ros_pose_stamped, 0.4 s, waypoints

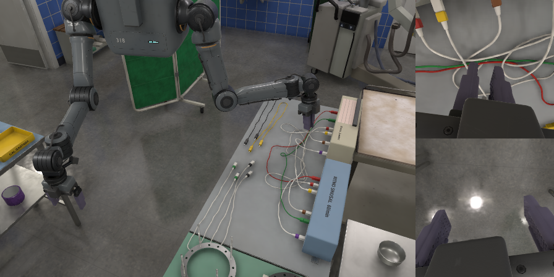R 585 -149 101, 0 0 -100, 0 -100 0, 94. L -18 707 85, 12 15 -98, 78 -62 0, 18. Base. Camera 1197 503 996, -75 -17 -65, -19 98 -3
right_pose: {position: {x: 0.5847, y: -0.1486, z: 0.1005}, orientation: {x: 1.000, y: 0.000, z: 0.000, w: 0.000}}
right_gripper: {position: 0.0940}
left_pose: {position: {x: -0.0175, y: 0.7070, z: 0.0849}, orientation: {x: -0.897, y: -0.433, z: -0.085, w: 0.042}}
left_gripper: {position: 0.0183}
base: {forward: 0.0000, left: 0.0000, turn_left: 0.000}

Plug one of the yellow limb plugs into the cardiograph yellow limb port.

right_pose: {position: {x: 0.5848, y: -0.1486, z: 0.1006}, orientation: {x: 1.000, y: 0.000, z: 0.000, w: 0.000}}
left_pose: {position: {x: 0.0000, y: 0.6282, z: 0.0843}, orientation: {x: -0.965, y: -0.233, z: -0.114, w: 0.027}}
